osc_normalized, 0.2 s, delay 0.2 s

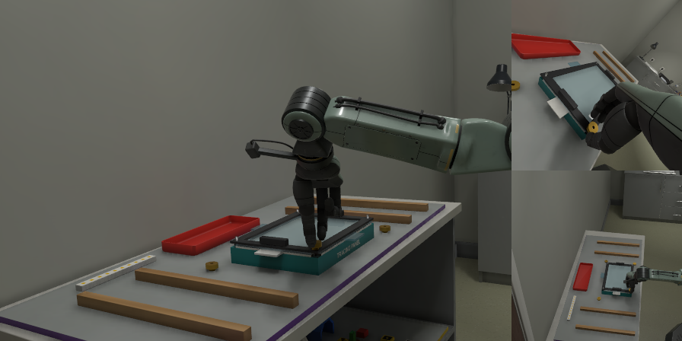R 591 -159 89, 1 1 -100, -4 -100 -1, 31, tips 19 31 149, 30 81 150, 8 81 150, -13 49 79. Base. Camera 454 878 370, 22 -96 -15, -97 -22 -6

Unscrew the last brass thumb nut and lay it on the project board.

[0.002, 0.000, -0.009, -0.017, -0.007, -0.112, 0.46, 0.000, 0.000, 0.000, 0.000, 0.000, 0.000, 0.000, 0.000, 0.000, 0.000, 0.000, 0.000, 0.000, 0.000, 0.000]
